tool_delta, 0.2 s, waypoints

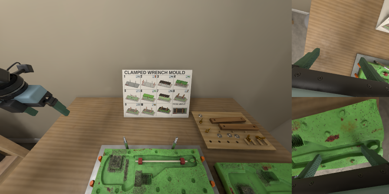R 578 462 31, 0 100 -1, 100 0 -1, 110. L -355 272 238, 0 98 22, 100 0 0, 110. Base. Head 0 40. Camera 514, 0 64 77, 100 0 0

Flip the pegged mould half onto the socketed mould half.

R507505510500500500500 L500500501500500500500 B500500500
